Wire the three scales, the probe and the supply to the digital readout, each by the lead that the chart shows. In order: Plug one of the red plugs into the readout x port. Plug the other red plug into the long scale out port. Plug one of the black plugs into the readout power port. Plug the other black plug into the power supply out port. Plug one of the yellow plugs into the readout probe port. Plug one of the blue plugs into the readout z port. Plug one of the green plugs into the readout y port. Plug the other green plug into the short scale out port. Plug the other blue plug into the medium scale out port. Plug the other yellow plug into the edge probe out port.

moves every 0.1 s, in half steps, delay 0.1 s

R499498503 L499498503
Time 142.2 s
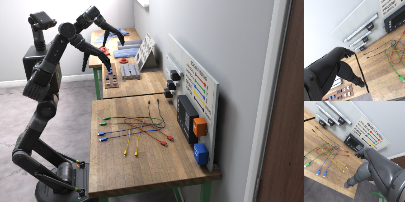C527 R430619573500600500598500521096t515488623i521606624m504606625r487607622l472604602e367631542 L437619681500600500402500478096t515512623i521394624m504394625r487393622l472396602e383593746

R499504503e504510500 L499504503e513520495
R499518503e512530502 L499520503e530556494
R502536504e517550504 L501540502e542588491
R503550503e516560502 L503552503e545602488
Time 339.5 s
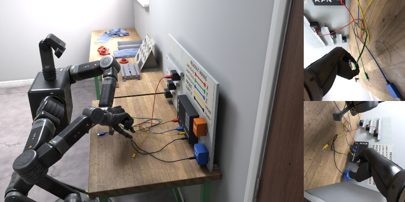C527 R473682525570571489516500599019t515523624i515571625m507543574r490540566l478539559e387669454 L444709608468561572408499460009t515471624i516439625m507455563r490457556l478458551e438635629

L531490475500540498500e500502498
L528488477500540498500e502504502
L528490477500540500500e503508505
L530488477498538500500e504504513
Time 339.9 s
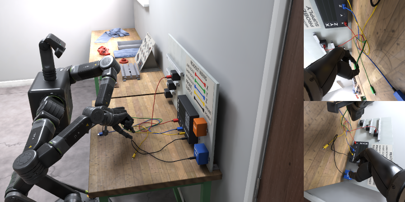C527 R473682525570571489516500599019t515523624i515571625m507543574r490540566l478539559e387669454 L451707603490561578401500487009t515471624i516439625m507455563r490457556l478458551e438635628

L530488477498538500500e504506513
L530490477500540500500e505508517
L530488477500540500500e507514519
L530488477500540500500e507510528
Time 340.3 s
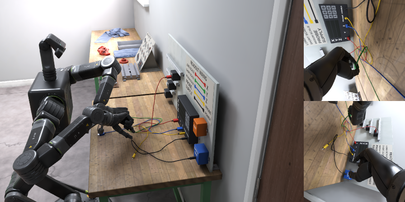C527 R473682525570571489516500599019t515523624i515571625m507543574r490540566l478539559e387669454 L458705597511561578401499515009t515471624i516439625m507455563r490457556l478458551e439637632

L530490479498538500500e507512530
L530490479498538500500t502488497e507512532
L534492482498540500500e508518538
L539494485500540500500e504518545
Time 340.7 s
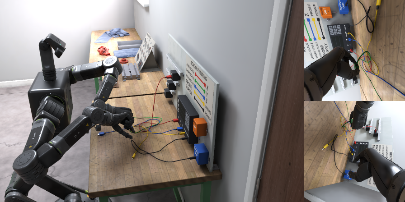C527 R473682525570571489516500599019t515523624i515571625m507543574r490540566l478539559e387669454 L466703592532562572409500541009t515471624i516439625m507455563r490457556l478458551e440639638

L544500492500540500500t501485495i502514495e506526556
L551502497498540500500t502482495i503517494e505536566
L559508502498540500500t502479494i504520493e502536571
L566510507498540500500t502477492i504522491e496522568
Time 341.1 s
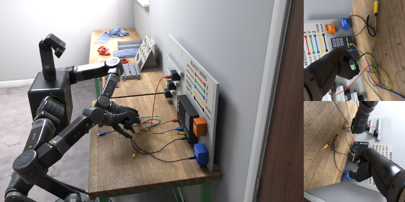C527 R473682525570571489516500599019t515523624i515571625m507543574r490540566l478539559e387669454 L476703590551562560424499565008t515470624i516439625m507455563r490457556l478458551e441644649

L571514510500540500500t503475491i504525490e492506559
L571514510500538498500t503474490i503526488e490502559
L573516513498540500500e488506557
L571520512498540502500e489510549
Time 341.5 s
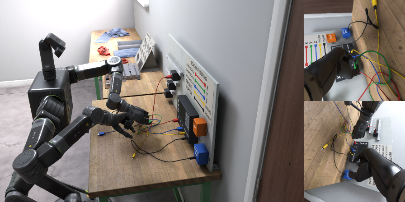C527 R473682525570571489516500599019t515523624i515571625m507543574r490540566l478539559e387669454 L491706590566561544444499583008t515470624i515439625m507455563r490457556l478458551e440647662

L577514513498540500500e489504541
L579516514498540500500e491504531
L578516516498536500500
L577516513498528500500
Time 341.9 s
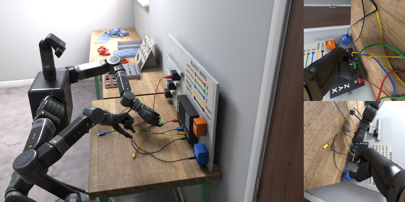C527 R473682525570571489516500599019t515523624i515571625m507543574r490540566l478539559e387669454 L507710592575561524470499595007t515470624i517439626m507455563r490457556l478458551e438648671

L573512513498520500500
L561510511498512500500
L545506510
L529504507500502500500t503482494i502519493
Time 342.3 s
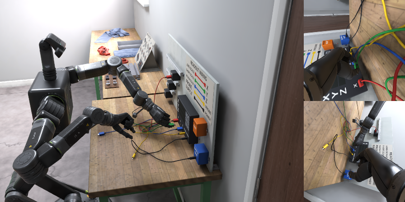C527 R473682525570571489516500599019t515523624i515571625m507543574r490540566l478539559e387669454 L521713594578561514482500598007t515470624i517439626m507455563r490457556l478458551e438649669

L519500505t503489497i501512496l500500499
hold
hold
Lt501488496
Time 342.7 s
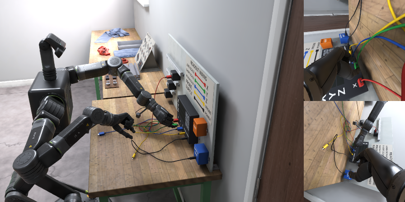C527 R473682525570571489516500599019t515523624i515571625m507543574r490540566l478539559e387669454 L525714595578561514483500598009t517471624i516439626m507455563r490457556l478458550e439649666

hold
hold
L505498505
L511498508498498498500t500488497i502511496
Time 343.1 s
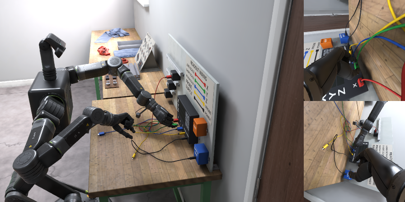C527 R473682525570571489516500599019t515523624i515571625m507543574r490540566l478539559e387669454 L525713595578561514482500598009t517471624i516439625m507455563r490457556l478458550e439649667

L513496506
L509498506
L508496503
L506498503
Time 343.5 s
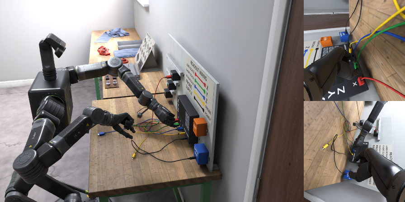C527 R473682525570571489516500599019t515523624i515571625m507543574r490540566l478539559e387669454 L527713596578561514481501598009t516471624i516439625m507455563r490457556l478458550e439650666

hold
Lt500488497i501512497
Lt500485496i502514496
L502498502t500483495i502517494
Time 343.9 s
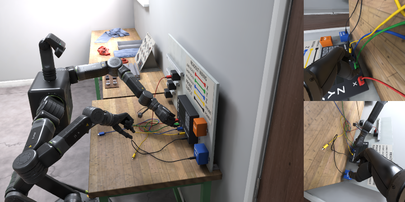C527 R473682525570571489516500599019t515523624i515571625m507543574r490540566l478539559e387669454 L528713596578561514482501598008t517470624i516438626m507455563r490457556l478458550e439650665

Lt500481494i503520492
L502498502500502500500t501483495i503519493
L505498505502504500500t501480493i504520492
L507498505504506501500t501478492i504522491
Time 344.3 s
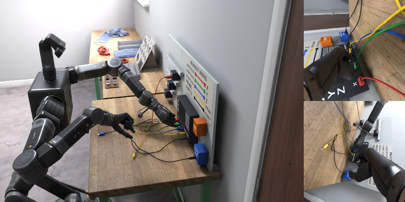C527 R473682525570571489516500599019t515523624i515571625m507543574r490540566l478539559e387669454 L528713596578561514483500598008t516470624i516439625m507455563r490457556l478458550e439650665

L507500505504508501500t501477492i503524490
L507498505504506501500
hold
hold
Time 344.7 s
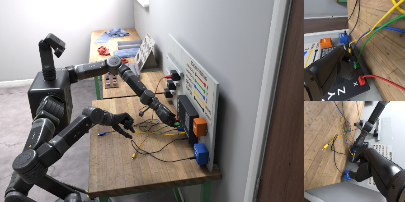C527 R473682525570571489516500599019t515523624i515571625m507543574r490540566l478539559e387669454 L528713596578561512487498599008t516470624i518439626m507455563r490457556l478458550e440646663

L507500505
hold
Lt501474490i502526488
L508500503498496500500t502472489i503528487
L508500503496492499500
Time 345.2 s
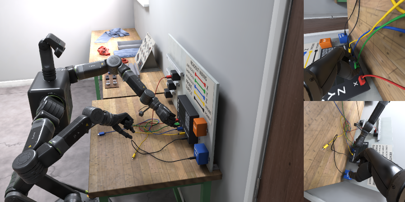C527 R473682525570571489516500599019t515523624i515571625m507543574r490540566l478539559e387669454 L528713596578561512487498599008t517470624i518439626m507455563r490457556l478458550e440646663

L509500506498494500500
L509500508502496498500
L509498506498498498500
L510498504494500499500
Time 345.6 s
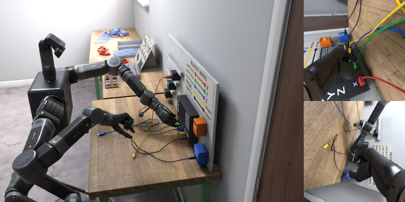C527 R473682525570571489516500599019t515523624i515571625m507543574r490540566l478539559e387669454 L529713596578561514484498599007t517469624i515439625m507455563r490457556l478458550e440647663

L509500506
L509500508502502500500
L511500508506502499500
L513498508504504499500
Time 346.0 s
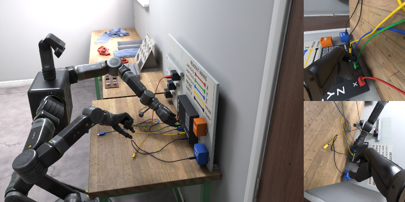C527 R473682525570571489516500599019t515523624i515571625m507543574r490540566l478539559e387669454 L529713595578562512485500599007t517469624i515439625m507455563r490457556l478458550e440648663

hold
Lt499473489
hold
hold
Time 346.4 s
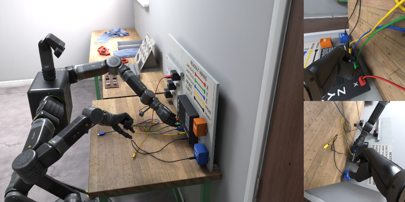C527 R473682525570571489516500599019t515523624i515571625m507543574r490540566l478539559e387669454 L529713596578561511487498599007t518469624i515439625m507455563r490457556l478458550e440646662

L509500508500498500500t498475490i505527488
L507500507500496498500t497478492i504523490
L505500507499494496500t497481494i504521492
L503502507499494494500t497483495i503519493
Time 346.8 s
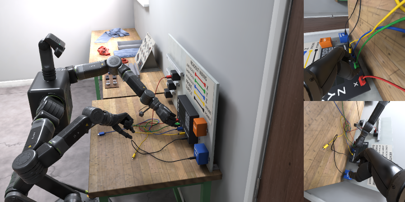C527 R473682525570571489516500599019t515523624i515571625m507543574r490540566l478539559e387669454 L529713596578561513485499599007t517470624i515439625m507455563r490457556l478458550e440647663

L503502507499496492500t498484495i503518494
L503500505502498488500t499484495i502517494
L505500505502498486500t500485496i503516495
L505500505502500486500
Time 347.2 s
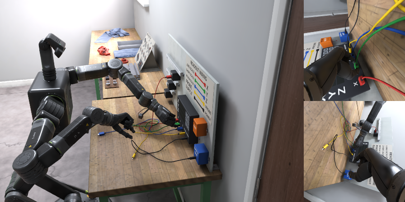C527 R473682525570571489516500599019t515523624i515571625m507543574r490540566l478539559e387669454 L529713596581556514483499599008t515470624i516439625m507455563r490457556l478458550e439653666

Lt499486496i502515495
L505498507
L505498507500498498500
hold
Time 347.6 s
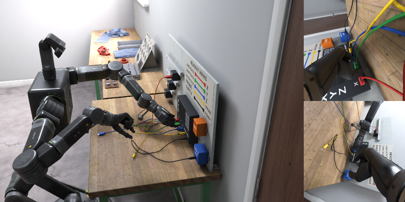C527 R473682525570571489516500599019t515523624i515571625m507543574r490540566l478539559e387669454 L529713596584552515483499599009t515471624i516439625m507455563r490457556l478458550e439657668

hold
hold
L509498508t501476492i504523491m500500501r500501501l501500501
L511500508t503465484i506533482
L513500508t503464483i506534481
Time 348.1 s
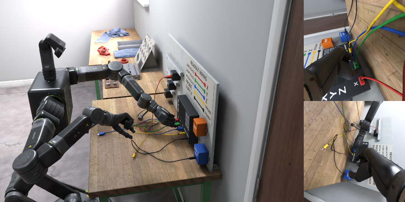C527 R473682525570571489516500599019t515523624i515571625m507543574r490540566l478539559e387669454 L529713596584552515483499599008t515471624i516439625m507455563r490457556l478458550e439658669

L515500507t503463483i505535481r500499500
L515498509500500498500t503464484m500500499r500499499
hold
hold
